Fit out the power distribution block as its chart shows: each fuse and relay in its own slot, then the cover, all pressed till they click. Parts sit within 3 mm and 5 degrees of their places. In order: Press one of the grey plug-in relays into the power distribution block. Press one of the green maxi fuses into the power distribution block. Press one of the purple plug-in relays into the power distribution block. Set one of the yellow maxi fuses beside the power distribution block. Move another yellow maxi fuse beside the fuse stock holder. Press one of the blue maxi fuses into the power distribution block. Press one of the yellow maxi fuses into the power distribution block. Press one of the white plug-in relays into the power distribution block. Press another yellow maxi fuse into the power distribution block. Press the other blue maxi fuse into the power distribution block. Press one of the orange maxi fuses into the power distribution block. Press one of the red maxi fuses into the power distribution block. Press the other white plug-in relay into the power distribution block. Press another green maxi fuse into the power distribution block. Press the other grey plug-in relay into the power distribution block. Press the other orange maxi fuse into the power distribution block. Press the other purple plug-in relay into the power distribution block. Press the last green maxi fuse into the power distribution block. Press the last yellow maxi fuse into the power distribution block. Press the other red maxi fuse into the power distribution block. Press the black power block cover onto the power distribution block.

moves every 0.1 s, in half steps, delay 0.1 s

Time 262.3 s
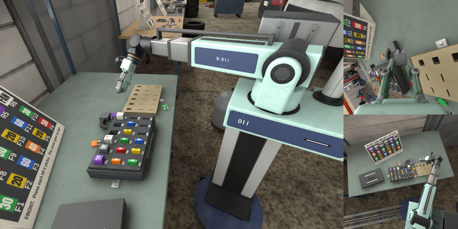C538 R437606428463575445551566555027e479561445

R511474339440544432500
R511476339442540427500
R511478339446538424500
R509484340450536418500
R510492342456532417500
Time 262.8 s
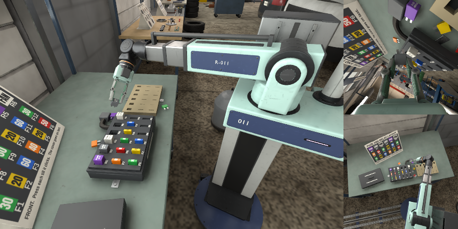C538 R440601395479564426590542511027e473562426

R508510359464526423500
R509530381471520433500
R505544420481514455500
R502550456489508474500
R499538482
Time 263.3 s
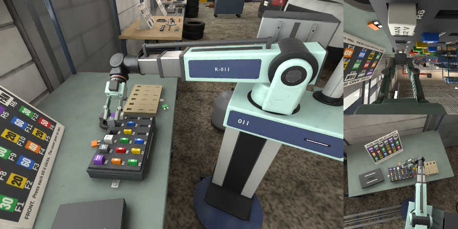C538 R441606373494555417600502493027e468571412

hold
hold
hold
hold
hold
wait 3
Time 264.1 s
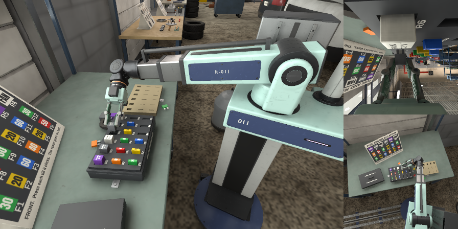C538 R441609373494554416600500493027e467573412

R500506500
R502510499
R500516500
R500520500
R500524500
R500526500
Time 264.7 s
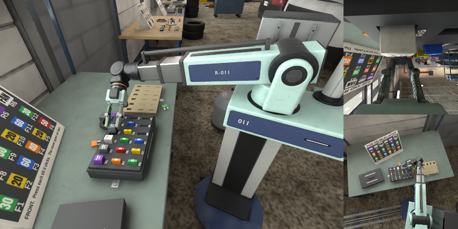C538 R441612373494554416600500493027e467576412

R499528498502500499500
R499534498506500498500
R499536498508500498500
R499536496
hold
